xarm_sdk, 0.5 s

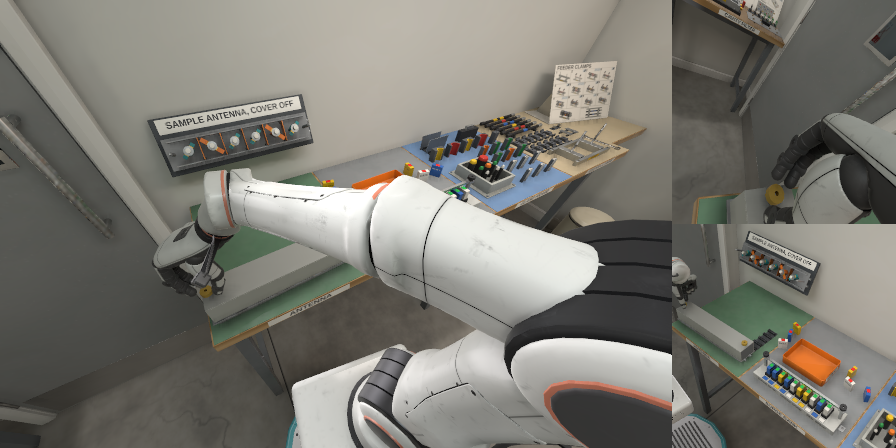R 389 318 116, 2 1 -100, 43 90 2, 33, tips 21 39 177, 33 93 178, 9 94 178, -14 57 94, -30 55 85. Base. Camera 17 131 611, 67 -23 -71, -32 -95 0
arm.set_servo_cartesian([388.6, 317.9, 115.8, 178.8, 0.6, 154.3])
arm.set_gripper_position(207)
arm.move_thumb(20.8, 39.2, 177.0)
arm.move_index(33.5, 93.4, 178.0)
arm.move_middle(8.8, 94.0, 177.8)
arm.move_ring(-13.7, 56.7, 94.2)
arm.move_little(-30.1, 55.1, 84.7)
base.move(0.0, 0.0, 0.0)

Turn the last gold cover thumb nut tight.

arm.set_servo_cartesian([391.0, 318.1, 113.6, 179.3, 0.1, 191.4])
arm.move_thumb(21.0, 39.2, 177.0)
arm.move_index(33.3, 94.0, 178.3)
arm.move_middle(8.8, 93.9, 177.8)
arm.move_ring(-13.8, 56.7, 94.3)
arm.move_little(-30.5, 55.3, 84.4)
base.move(0.0, -0.1, 0.0)
